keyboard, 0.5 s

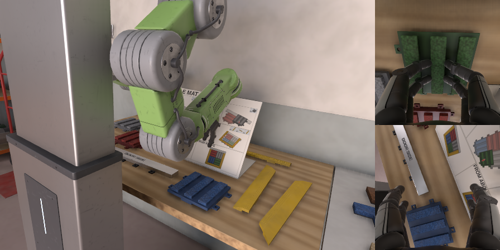R 39 326 809, -36 89 27, 79 14 60, 126, tips 18 -74 147, 18 74 147, -18 74 147, -18 -74 147. L -76 415 1263, -1 100 1, 83 1 -56, 24, tips 18 20 146, 18 -19 146, -18 -19 146, -18 21 146. Base. Camera 1227, 2 31 95, 100 -6 0

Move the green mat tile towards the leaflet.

L> f6 s1 x2 thumb 0 11 4 index 0 -15 6 middle 0 -16 6 ring 0 15 5
